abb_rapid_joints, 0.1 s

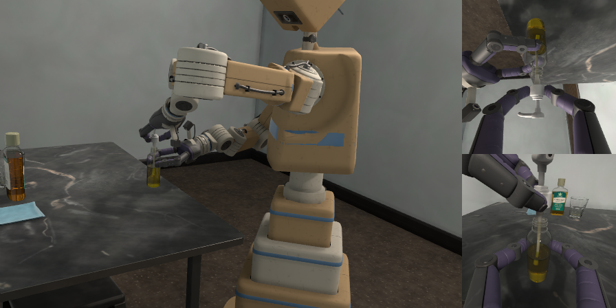R joints 36 6 -74 98 13 -32 119, 422 155 72, 61 77 -18, 79 -62 0, 29, tips 0 -23 145, 0 23 146. L joints 112 61 -109 136 -36 -19 22, 422 163 142, 53 -56 -64, 72 69 0, 17, tips 0 15 146, 0 -19 146. Torso joints 365. Camera -30 1351 460, 19 -95 -27, -98 -21 6
T_ROB_R: MoveAbsJ [35.8,5.7,-74.4,98.5,12.7,-31.6,118.9], vmax, fine, tool0;
T_ROB_R: g_MoveTo 29.5;
T_ROB_R: Set_thumb [0.0,-23.4,145.3];
T_ROB_R: Set_index [0.0,22.6,145.8];
T_ROB_L: MoveAbsJ [112.0,60.7,-108.5,136.3,-36.2,-18.7,22.1], vmax, fine, tool0;
T_ROB_L: g_MoveTo 17.2;
T_ROB_L: Set_thumb [0.0,14.6,145.8];
T_ROB_L: Set_index [0.0,-19.2,145.8];
Set_torso [364.5];

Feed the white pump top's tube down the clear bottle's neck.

T_ROB_R: MoveAbsJ [35.8,5.7,-74.5,98.2,12.7,-31.6,118.9], vmax, fine, tool0;
T_ROB_R: g_MoveTo 14.6;
T_ROB_R: Set_thumb [0.0,1.7,134.7];
T_ROB_R: Set_index [0.0,-15.1,127.5];
T_ROB_L: g_MoveTo 2.3;
T_ROB_L: Set_thumb [0.0,-1.0,139.0];
T_ROB_L: Set_index [0.0,3.7,136.3];
